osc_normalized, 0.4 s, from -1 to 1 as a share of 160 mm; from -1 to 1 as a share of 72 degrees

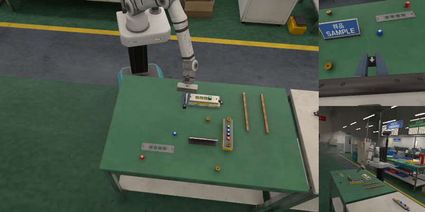R 725 161 93, 75 -29 -60, -36 -93 0, 15. Base. Camera 1420 -135 1206, -54 12 -83, 20 98 0

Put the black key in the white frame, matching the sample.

[-0.280, 0.514, -0.006, -0.001, 0.000, 0.030, 0.78, 0.000, 0.000, 0.000]
